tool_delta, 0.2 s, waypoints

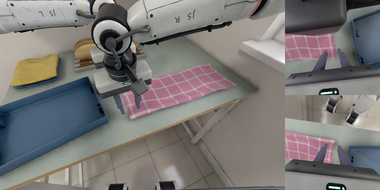R -43 340 230, 2 100 8, -93 5 -36, 44. L -81 341 335, 5 100 1, -93 5 -36, 44. Base. Head -2 50. Camera 390, 0 77 64, 100 0 0

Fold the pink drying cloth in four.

R491498505 L499501508500500501500 B500500500
